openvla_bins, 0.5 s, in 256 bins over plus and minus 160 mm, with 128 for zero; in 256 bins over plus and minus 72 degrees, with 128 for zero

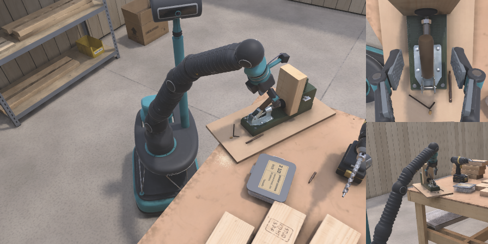R 292 -85 1007, 45 46 77, 47 60 -64, 60. Camera 805, -7 -70 -71

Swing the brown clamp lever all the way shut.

77 134 98 134 134 120 160
